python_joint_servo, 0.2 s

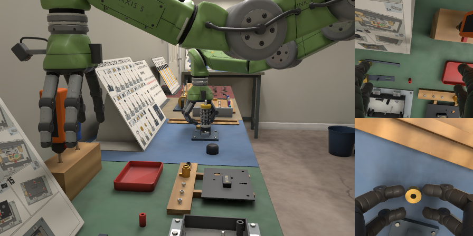R joints 4 -13 62 44 142 115 -90, 501 -225 18, 0 0 -100, -67 -74 0, 23, tips 18 -19 131, 18 19 131, -18 19 131, -18 -19 131. L joints 42 -35 92 59 114 155 -165, 344 435 178, 0 0 -100, 54 -84 0, 126, tips 18 74 147, 18 -74 147, -18 -74 147, -18 74 147. Torso joints 796. Base. Camera -80 744 306, 56 -80 -23, -82 -58 -1
right.servo_j([0.067, -0.222, 1.089, 0.765, 2.480, 2.001, -1.569])
right.gripper.move(0.023)
right.move_thumb(0.018, -0.019, 0.131)
right.move_index(0.018, 0.019, 0.131)
right.move_middle(-0.018, 0.019, 0.131)
right.move_ring(-0.018, -0.019, 0.131)
left.servo_j([0.735, -0.615, 1.599, 1.029, 1.991, 2.702, -2.881])
left.gripper.move(0.126)
left.move_thumb(0.018, 0.074, 0.147)
left.move_index(0.018, -0.074, 0.147)
left.move_middle(-0.018, -0.074, 0.147)
left.move_ring(-0.018, 0.074, 0.147)
torso.move(0.796)
base.move(0.000, 0.000, 0.000)

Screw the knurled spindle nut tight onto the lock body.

right.servo_j([0.067, -0.209, 1.048, 0.764, 2.504, 1.956, -1.545])
